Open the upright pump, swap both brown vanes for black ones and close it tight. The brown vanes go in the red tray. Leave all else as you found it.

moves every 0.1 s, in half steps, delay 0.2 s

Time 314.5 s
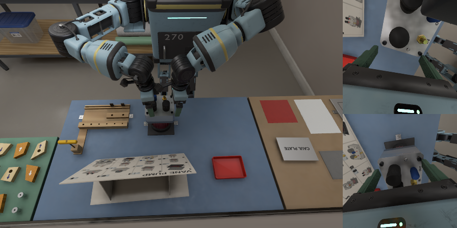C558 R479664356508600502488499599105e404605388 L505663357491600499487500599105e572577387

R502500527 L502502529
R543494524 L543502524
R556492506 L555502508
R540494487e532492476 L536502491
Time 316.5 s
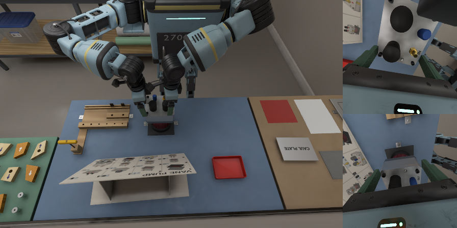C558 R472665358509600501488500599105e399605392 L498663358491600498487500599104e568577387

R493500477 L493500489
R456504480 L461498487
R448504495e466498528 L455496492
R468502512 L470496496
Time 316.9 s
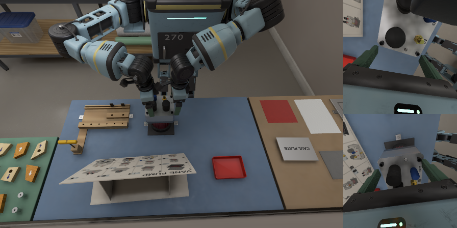C558 R478664356508600502487499599105e403606388 L504663358491600498487500599104e572576387

R507500523 L494492497
R542498520 L512488502
R548496504 L520482503499502504500
R530496486 L524484503499504510500
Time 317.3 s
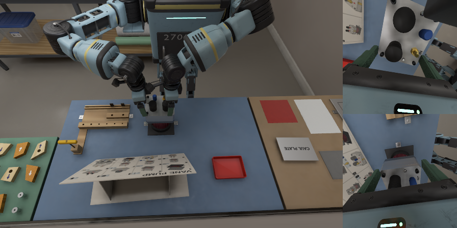C558 R473665358509600501488500599105e400605390 L498662357491600499487500599104e568576387

R495498477 L532488504498506518500
R460504480 L542486502498510526500
R452504496 L542486502498510526500
R470504512e473496523 L532488502499508520500
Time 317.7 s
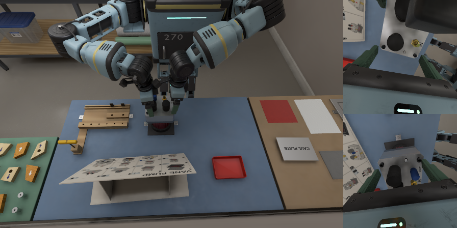C558 R477664356508600502487499599105e402606389 L504659358482598498490501600104e582574387

R505500523 L518494502500504512500
R538496517 L510496501
R548496504
R530498488 L502500500
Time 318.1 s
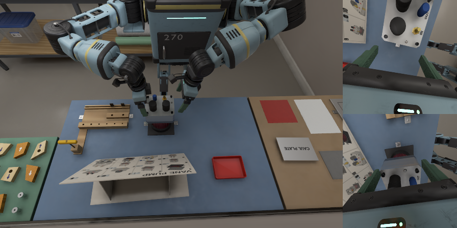C558 R473665358509600501488500599105e400605390 L510657358469595498495500600104e592575388

R495500475
R464504481
R455504492
R470502500
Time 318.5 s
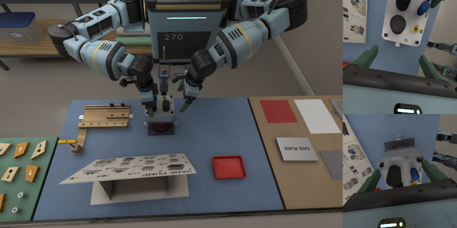C558 R477664356508600502487499599105e402606389 L510656358469595498495500600104e592575388

R491496507
R507484507
R507480505499502496500
R496484501499504490500
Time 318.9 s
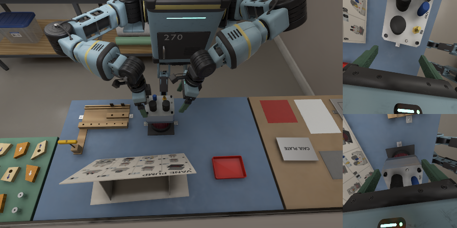C558 R472664357509600502488499599104e399605391 L510657358469595498495500600104e592575388

R480486499502506482500
R470484500503510476500
R470484500501510476500
R478486501501506480500
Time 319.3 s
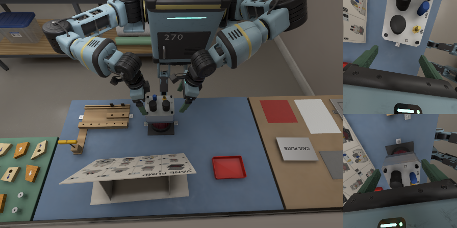C558 R471661357516599502490500600104e395606395 L510656358469595498495500600104e592575388

R488492500500504486500
R494496499e490496513
hold
hold
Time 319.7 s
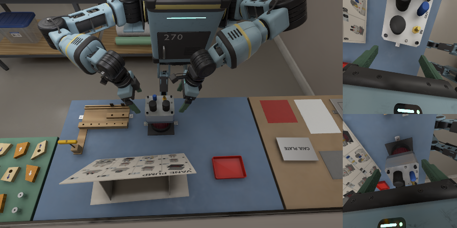C558 R466658357531595501496500600104e387607403 L510656358469595498495500600104e592575388

hold
hold
hold
R502520500 L496518499500502500500
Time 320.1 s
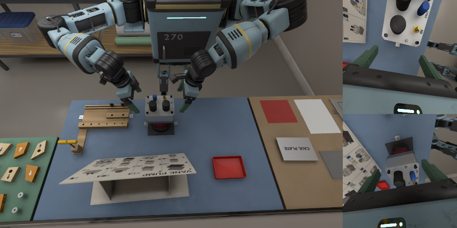C558 R466658357531595501496500600104e387607403 L510656358469595498495500600104e592575388

R506542501 L494540499
R510562501 L490560499
R514570500502500498500 L486568498
R516562500 L484560498
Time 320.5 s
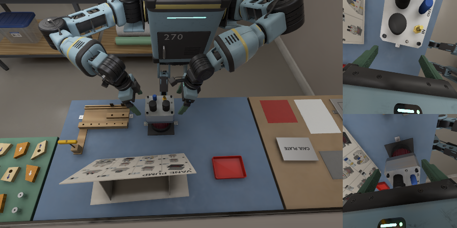C558 R467664357531595501496500600104e388609403 L509662358469595499496500600104e591577387

R516542500 L482542500
R518520502e510500487 L484520500
R516506502 L484506500
R518498502 L482500500
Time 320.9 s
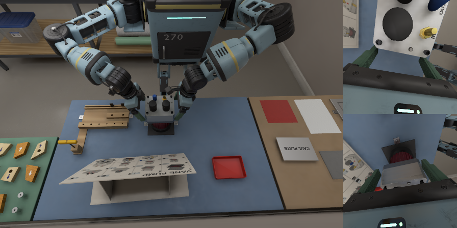C558 R470675357531595502496499600104e390614400 L506673358469595499496500600104e586584384

R524498503498500498497 L476498501500502502497
R530498504498500498508 L469498502499500504508
R534498505 L466498501
L466498501499500510506
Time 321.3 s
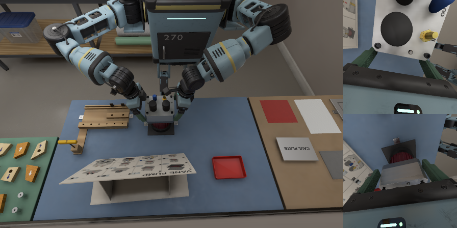C558 R471675357528596501497500600106e391613399 L505674358472596499496500600106e584584383

R534500503500496488506
hold
hold
hold
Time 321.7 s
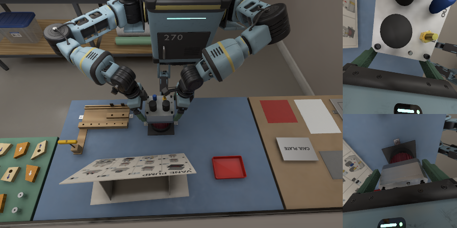C558 R471675357526596501498500600107e392613398 L505674358474597499496500600106e582584383

hold
R532496504 L466496501
R532494504 L465494503
R532490504 L465488503
R534484505 L465482503
R534480505 L466478501
R534476505500498488500 L466476501
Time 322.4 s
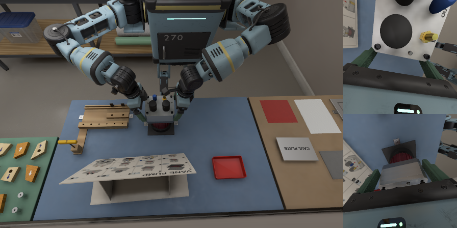C558 R471675357526597501498500600107e392613398 L505674358474597499496500600107e582584384

R532480504 L465478503
R532482504 L465480503
R532480504 L466480501
R532478504 L466478501
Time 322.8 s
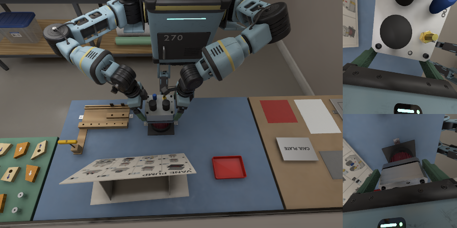C558 R471674357525597501498499600107e392612398 L505672358475597500496499600107e582583384

R532478504498498486504 L466478501
R532478504 L465480503
R532478504 L465480503
R532484504 L465482503
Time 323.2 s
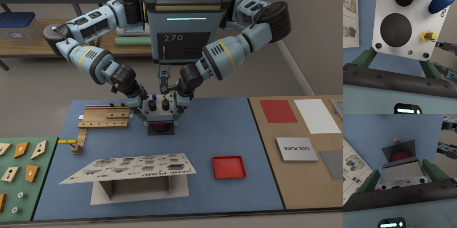C558 R471673357526597501498499600108e392611398 L505671358475597499496500600107e582582384

hold
hold
hold
R534476505 L465474503
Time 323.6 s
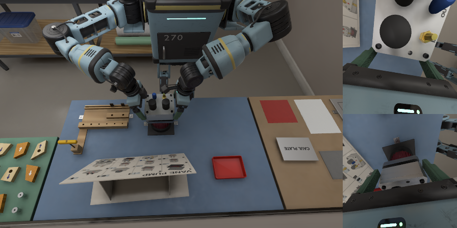C558 R471672357526597501498499600107e392611398 L505670358475597499496500600107e582582384

R534462505 L465462503
R534450505 L465448503
R534446505 L463444503
R534442505 L464438501
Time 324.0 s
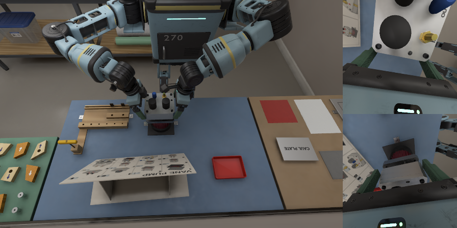C558 R471668357526597501498499600107e392610398 L505667358475597499496500600107e583580385

R534444505 L466440501
R536450505e507480495 L467444502
R540458503 L471452502
R554468503 L484462502
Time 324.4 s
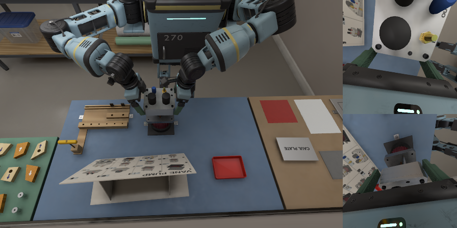C558 R471660357526597501498499600107e392607398 L505659358475597499496500600107e584577387

R570476501 L500472500
R591484500 L518480498
R603486498 L533484496
R615488498 L543486496
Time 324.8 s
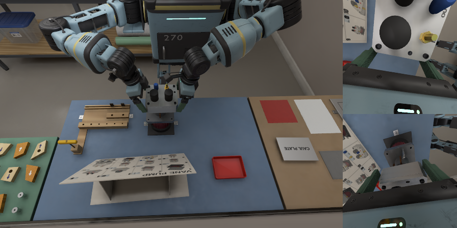C558 R477655357525597501498499600107e397604393 L510654357475597499496500600107e591574389

R624486497e576494448 L551484495
R628486497e581492451 L553484495
R630486497e583494455 L553486495
R630488497e589498458 L553488497
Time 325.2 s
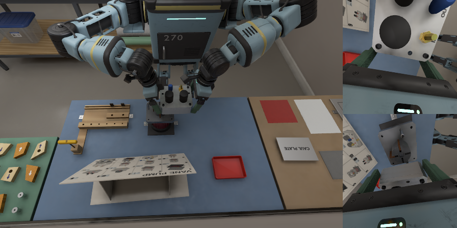C558 R494655355525597502498499600107e411602383 L528653356475597499496500600107e606574393

R630486497 L553488495
R632484498 L553486495
R631484500 L553488495
R632486498 L553488497
